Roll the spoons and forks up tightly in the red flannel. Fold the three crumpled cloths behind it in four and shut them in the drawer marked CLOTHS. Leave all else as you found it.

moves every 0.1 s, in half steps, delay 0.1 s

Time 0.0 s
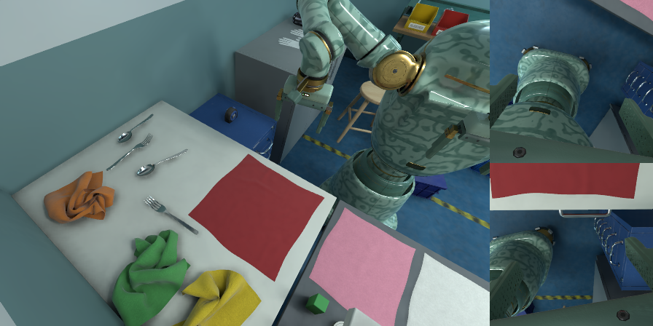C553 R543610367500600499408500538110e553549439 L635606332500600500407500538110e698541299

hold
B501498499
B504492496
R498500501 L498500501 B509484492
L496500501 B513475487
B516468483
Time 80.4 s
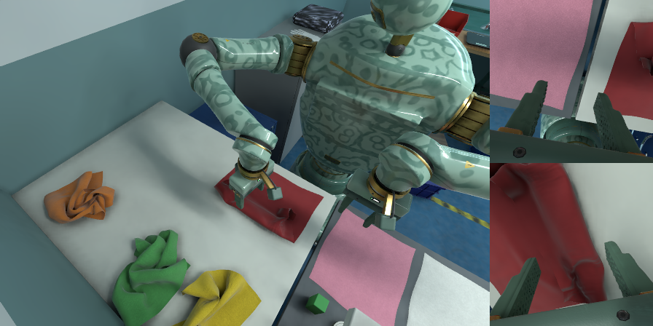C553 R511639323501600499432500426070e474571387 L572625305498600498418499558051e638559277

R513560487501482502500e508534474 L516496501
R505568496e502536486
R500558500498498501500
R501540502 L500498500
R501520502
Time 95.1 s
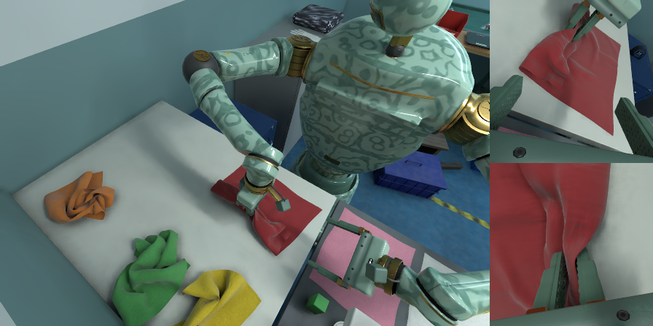C553 R513651319496600493442491419014e476578383 L551634293435549557549469582100e657609277

R500500500500500500497
hold
R501498502500500500497
R501498502
R500498500500500500497
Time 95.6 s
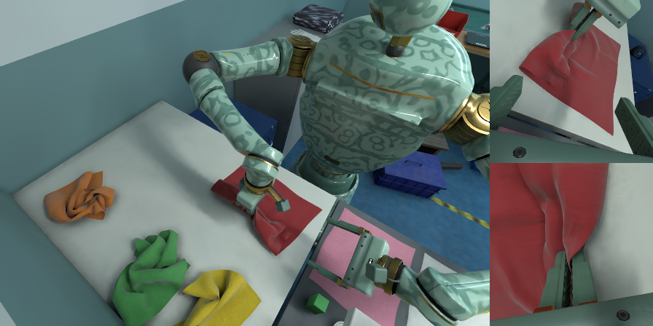C553 R513651319496600493442492419005e476579383 L551634293435549557549469582100e657609277

hold
hold
R501500502
hold
R501500502500500500507
hold
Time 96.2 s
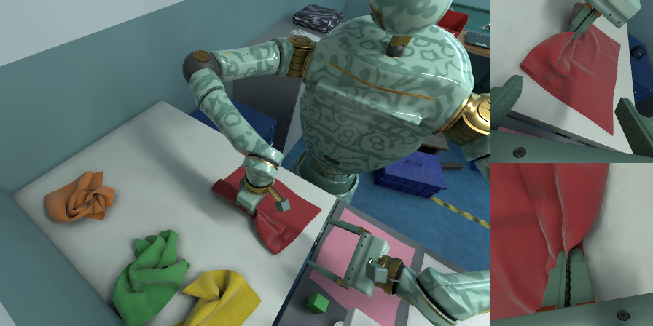C553 R513651319496600493442492419002e476579382 L551634293435549557549469582100e657609277

hold
hold
hold
R502500503506500495528
R502502503513500490500
R502502503511500491500
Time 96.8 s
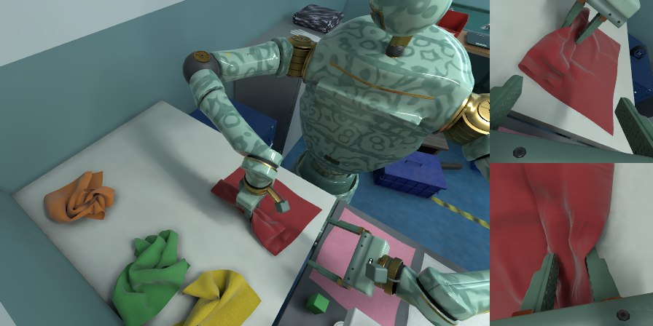C553 R513651320498600496441496419030e476579382 L551634293435549557549469582100e657609277

hold
hold
hold
hold
hold
R500492500 L506496501498494497497
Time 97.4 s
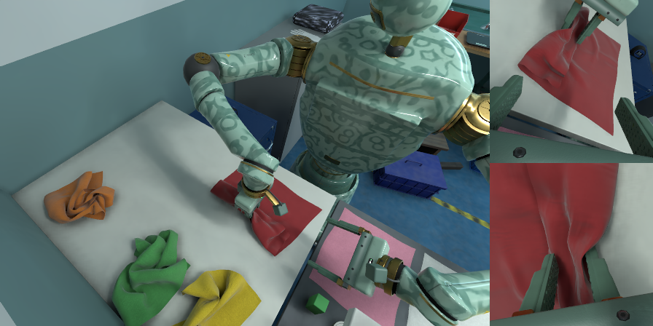C553 R513652320501600499441500419030e476579381 L551634293435549557549469582100e657608277

R500484500 L511492501495486491494e520474497
R501476502500502500500 L517488502493478485496e529462498
R501472504500504500503 L520486502494474482493e532458498
R500470503500504500500 L521486504494472482500
R500470503500506500500 L521486504494470479496
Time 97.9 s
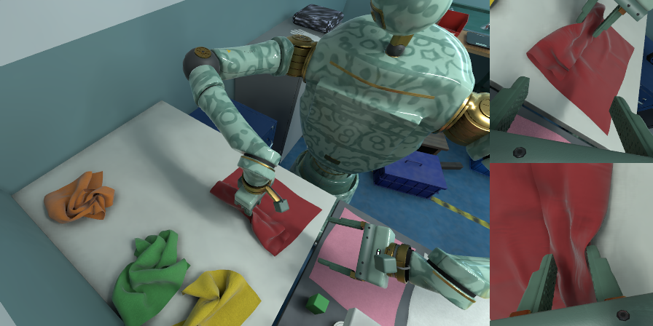C553 R513646320501600499440500420033e476576382 L555632293432559544530469590087e663602276

R500472503500506500500 L518488504494470479500
R498474504500508500500 L515490506494470479494
R496478505500510500500 L513494510496472478500
R496480508500514500504 L510496513496472478494
R492482516500520500500 L508500514496472478500
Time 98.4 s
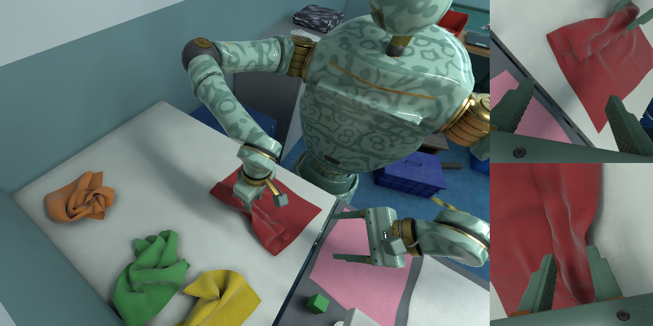C553 R512640321501600499434500425035e476572383 L559630294436573522499470596071e666592276

R487482523500526500500 L507500515496472478495
R482482529502530499500 L507500515497472480500
R480484533502534499500 L504500515498474481496
R479486534500536500500 L504502515500478480500
R480488536500536500503 L502502516501480482496
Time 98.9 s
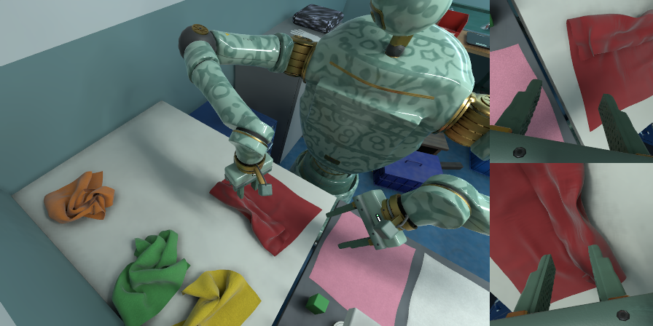C553 R508636328501600499417500445037e474567390 L560630298447584505470476592062e659584274

R480490536501536502500 L502500516499482483500
R480490536503536500500 L501500514499482483497
R480492536502536499500 L500500513501482484500
R479494534500536500500 L500502513501484484496
R480494533500536500500 L500502513501484484500
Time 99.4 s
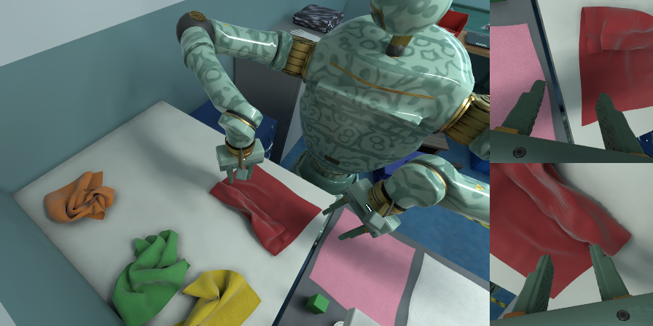C553 R502633337501600499403501476040e471564401 L560631301460592497452481586051e648577273

R483494533500536500500 L500502513501482484500
R483496533500536500500 L498502517502482483500
R485500532503536500500e499490531 L496502518504482482495
R485500529503536500500e499490528 L493502518504482482500
R488500527500534500500e499494531 L491504517504482482500
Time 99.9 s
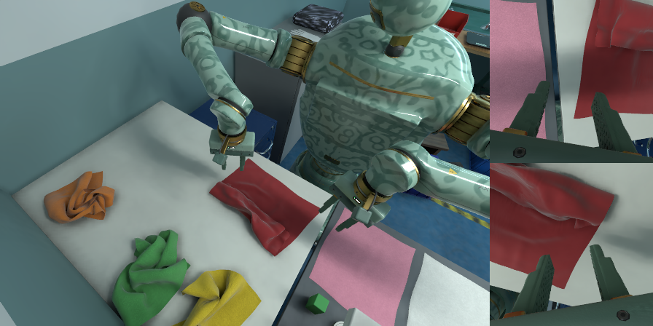C553 R497633345501600499400501509040e470562411 L559631305475597494436488576046e637570274

R489502529500536500500 L489504521505484484500
R489504531502536499500 L487508523505484484495
R489504529502536499500 L482506522505484484500
R491506527500534500500 L481508525506484485500
R493506523500530500500e497512525 L482506522506486488500
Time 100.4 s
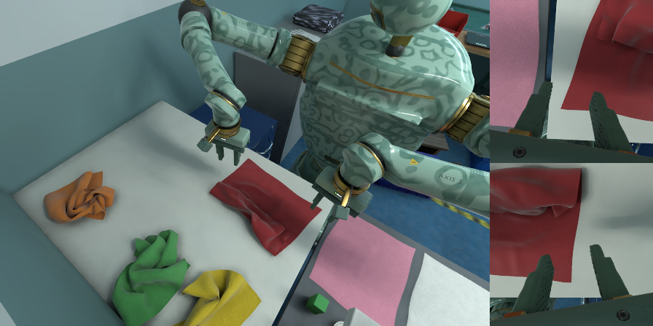C553 R494634353501600499409501541040e469562419 L555633311491600496424496565041e623564278

R495504519501526502500e494518522 L485506519504490489500
R497504515501520502500 L488504514504492492500
R497504512500514500500 L493502511504494495500
R499502506500508500500 L496502505
L498500501502500499500
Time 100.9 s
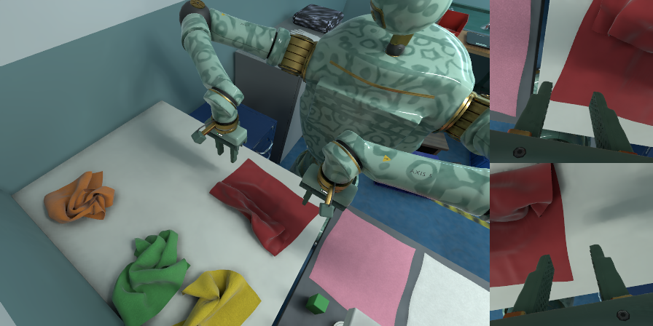C553 R492635357501600499419501558040e469565425 L552635315500600500419500558041e614563282

hold
hold
R505498491505502496511 L507504512494502505507
R514500479509506493532 L511510524486506511522
R524502466514510489500 L514516537479510516500
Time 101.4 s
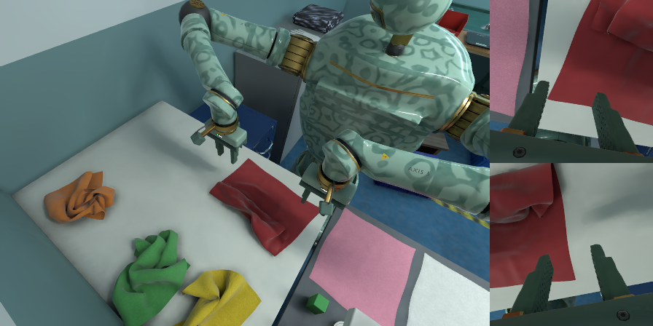C553 R493635355502600502420501560058e469565423 L552636316498600497419500559061e613563282

R532504457516512488514 L510520548475512520512
R540506454516508488500 L500522548475508520500
R546508454513504487508 L487522545479504519508
R550510456510502490500 L473518546482502516500
R552512460508502491505 L464516548485502514506
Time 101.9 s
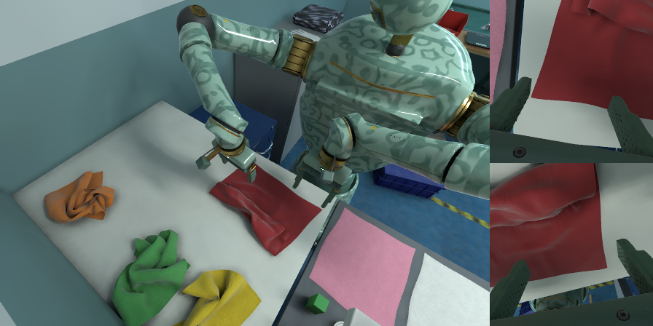C553 R503637344514598515424501565094e471562403 L551641328481595477424500565083e604559288

R552516462507500492500 L456516547487500510500
R549518465504500495500 L453518544489500509500e436514552
R542522470503500498500 L451520541493500508500
R538526473 L449524539495502506500
R532530475 L449530532
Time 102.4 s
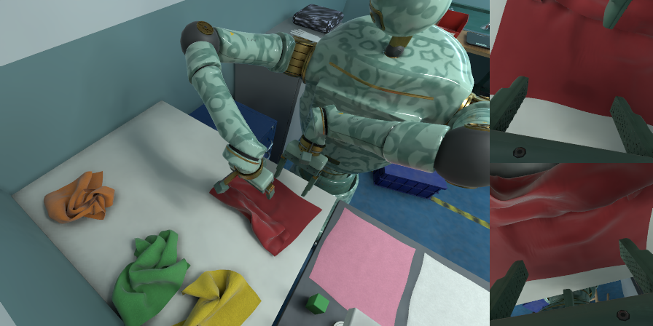C553 R516643335518596521424500565099e477564387 L539646339473591468424500565089e587561302

R525536483 L454534526497500502500
R514542489 L471536515500500503500
R506544498 L489534506
R502536499 L500526500
R500526500 L500516500
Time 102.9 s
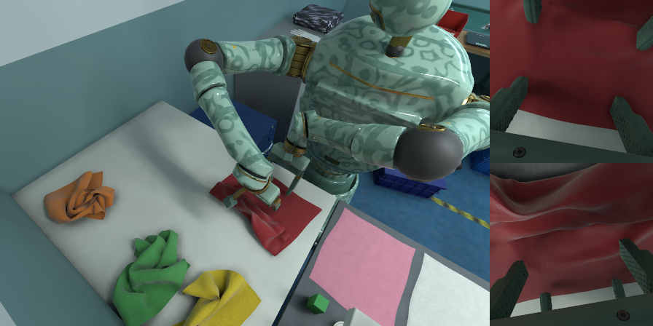C553 R520653331519596521424501565099e479570379 L531655344472590466424500565089e579569309

R501514502
hold
hold
hold
R495498496
R492498493
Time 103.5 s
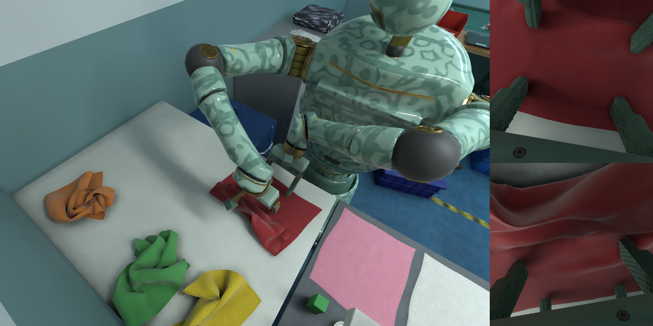C553 R520656331519596520424501565099e479572379 L531656344471590466424500565089e578570309

R490500490
R489500486
R488500484
R486498485
R486498485
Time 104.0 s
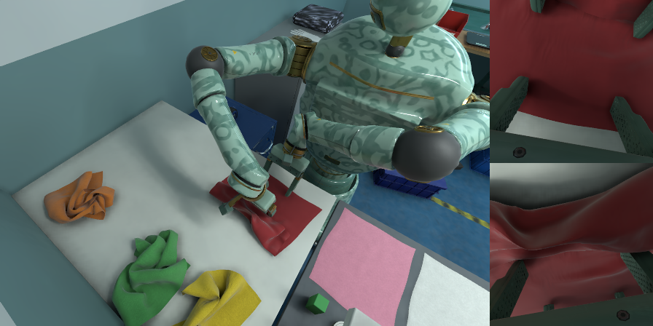C553 R518656328519596520424501565099e479573378 L531656344471590466424500565089e578570309

R486500485
R486500485
R486498485
R489498486
R491500489
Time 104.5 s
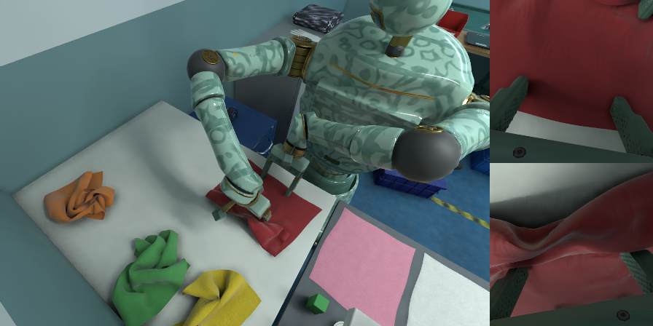C553 R514656324519596520424501565099e480574376 L531656344471590466424500565089e578570309

R494500492
R494500495
hold
hold
hold
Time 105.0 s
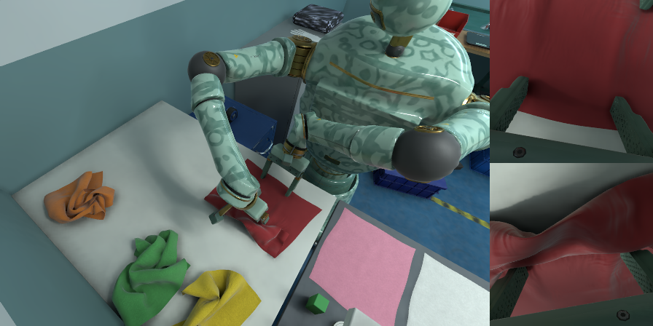C553 R512656322519596520424501565099e481575375 L531656344471590466424500565089e578570309

R498500497500502500500
R495500494500506500500
R495500494500506500500
R492500493500506500500
R492500493500506500500
R495498494500506500500
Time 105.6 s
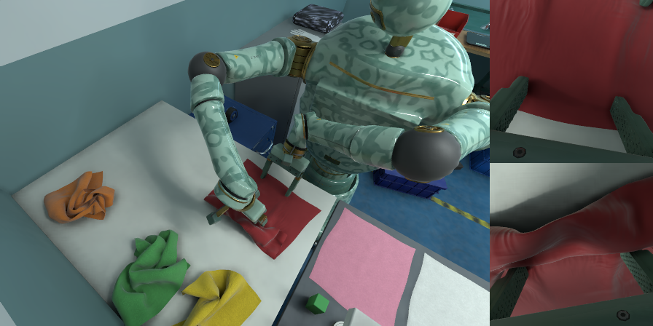C553 R511656321520596520427501568099e481576375 L531656344471590466424500565089e578570309

R498498497
hold
hold
hold
hold
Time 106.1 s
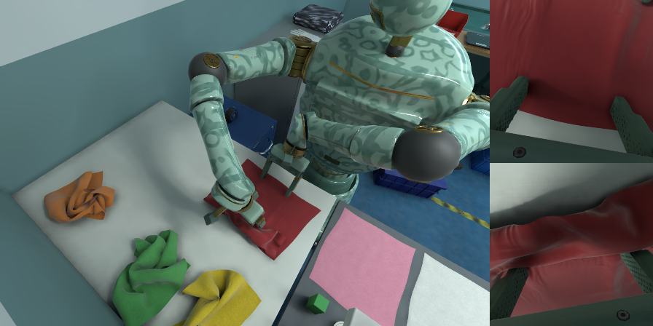C553 R511656320520596519429501570099e481576375 L531656344471590466424500565089e578570309

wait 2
R509492511e499486506 L503490500
R517484525500500500497 L508474497502500499494
R513466533498498501500 L522458486506500495500
R501452537497496502497 L539454475510500490494
R490448536495494504500 L550462466515500486500e555484440
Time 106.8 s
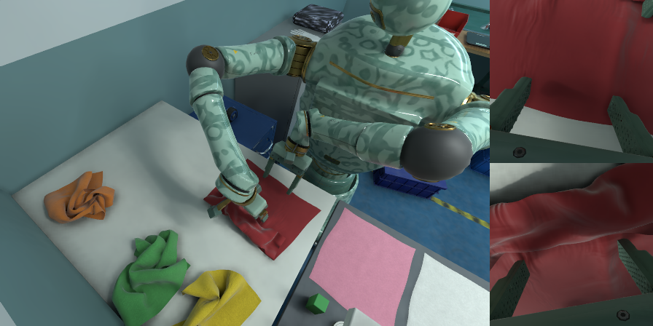C553 R512652324520596519428501570096e480571378 L533651343472591468424500565083e581566307

R481454538495494506497 L556472464518500484494
R480470549493494508500 L556484464519500482500
R484486561492496509497 L553492467518500484494
R491498570492498509500 L545498473516500485500
R498504572492498509497 L538500478513500487494
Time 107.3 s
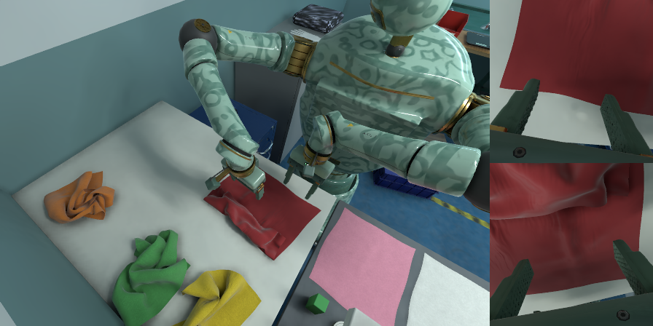C553 R508643336513598513425501566087e474564392 L546645334485597483424500565067e597564291

R502506572491498507500 L531502481511500489500
R505506572491498507497 L528502484510498490494
R512508571492500509500 L523504484510498490500
R517512568493500508497 L522506486510500490494
R520518555495500506500e489518539 L519512488509500493500
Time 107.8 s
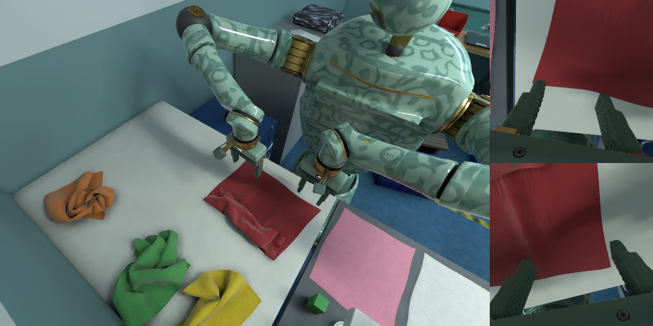C553 R509644355505600504424501565081e469564411 L555646329494600494424500565055e606567284

R519524544495500504497e491530527 L514518492508500494495e511514491
R516522531497500502500e492526516 L509516493504500495500e507520492
R510516520498500501497 L506512495502500496500e505518494
R506508511
R502502503500500500497
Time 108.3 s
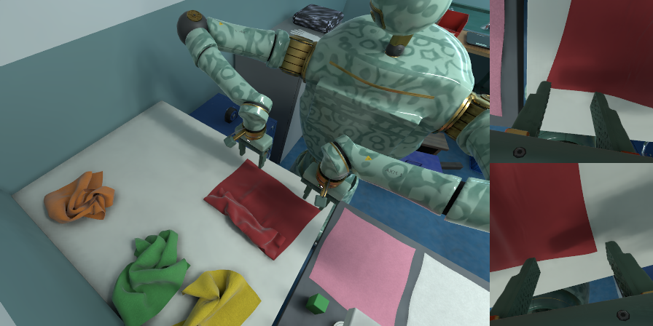C553 R513650366501600499424501565072e468569418 L558649326500600499424500565044e609571281

R501500502
R501500502500500500497 L501500502
hold
R500500500500500500497
hold
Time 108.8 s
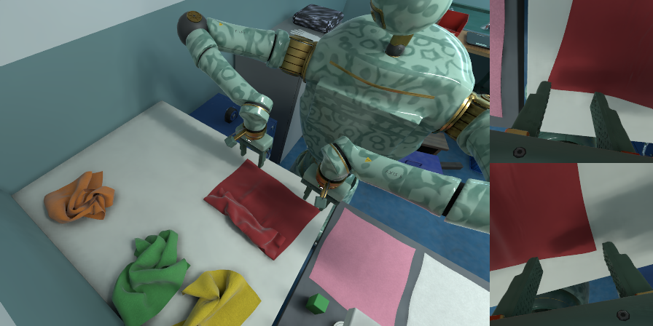C553 R513650366501600499424501565066e468570418 L558650326500600500424500565044e609571281

R500498500500500500497 L500500500
R501498502
R501498502500500500497
hold
R500500500500500500497
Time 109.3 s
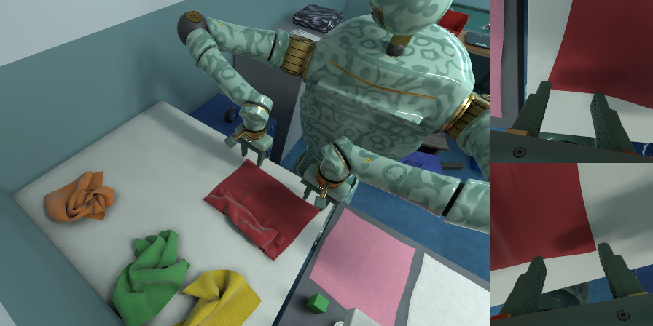C553 R513650366501600499424501565057e468570418 L558650326500600500424500565044e609572281

hold
R503500500500500500497
hold
R501498502498500501497
hold
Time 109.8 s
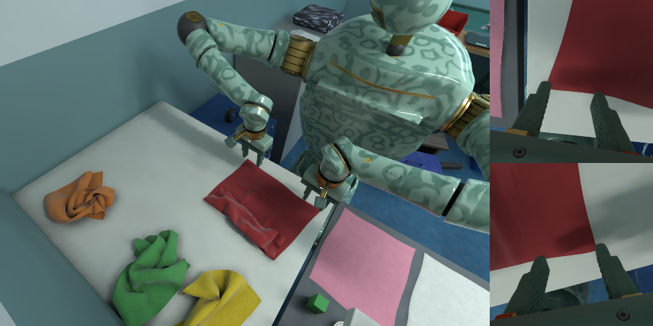C553 R513650366501600499424501565051e468570418 L558650326500600500424500565044e609572281

R500500500500500500496
R501504502501502502500 L501502502500496500500
R502508503501504502500 L504506502500492500500
R502514503500506500500 L507514502500488500500
R504520505500506500500e496522498 L508520504500488500500
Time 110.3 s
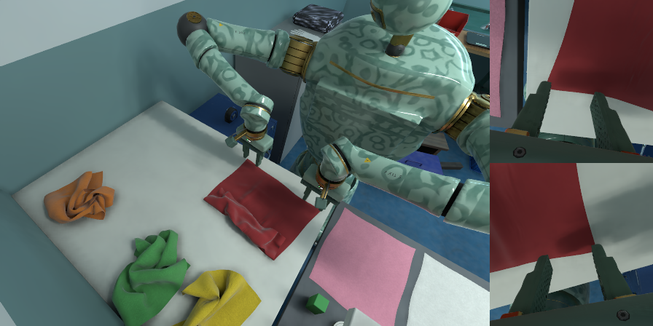C553 R513651366500600499425501567044e467570417 L558651326500600500422500563044e609572281

R502526503500504500500e494534499 L504528502500492500500
R501530502e496532495 L501532502
R500522500e498520497 L500524500
L501510502
hold
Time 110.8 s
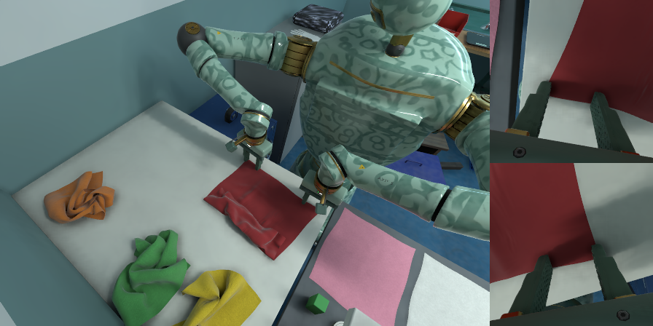C553 R513657367501600499427501569044e467576416 L559657327500600500418500558044e608576281

hold
hold
hold
R500506500500502500494 L500502500500500500494
R502506499 L498502501
R503506498502500499494 L497502502500500500494
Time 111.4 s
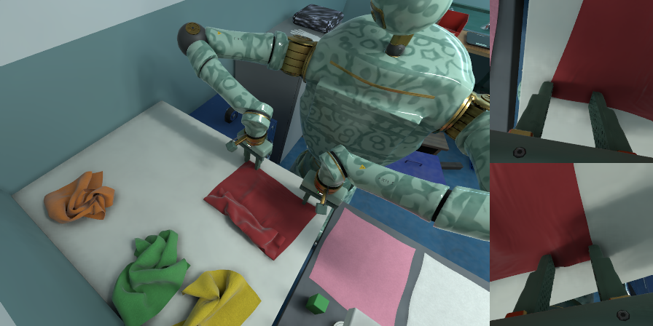C553 R514657367500600499428501569038e467576416 L559657327500600500418500558038e608576281

R505506496 L495502504
R505506496500500500494 L495502504500500500494
R505506496 L495502504
R503506498500500500495 L495502504502500499494
R505506496 L494502505
